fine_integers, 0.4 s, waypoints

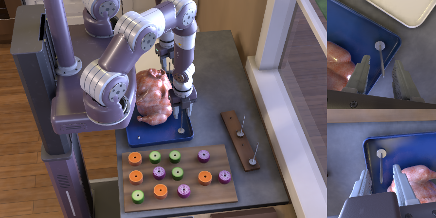R 319 14 926, 1 1 -100, -99 -14 -1, 40. L 307 283 921, 7 0 -100, 93 36 6, 40. Base. Camera 120 -1040 2195, 8 65 -76, 99 -12 0
31914,1444,92582,-23662,20459,-33,3985,30680,28288,92103,17522,25408,571,3955,0,0,0

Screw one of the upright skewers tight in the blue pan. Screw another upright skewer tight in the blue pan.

31893,1409,92592,-23656,20454,-38,3985,30735,28278,92213,11439,28371,1167,3955,-1,2,-2
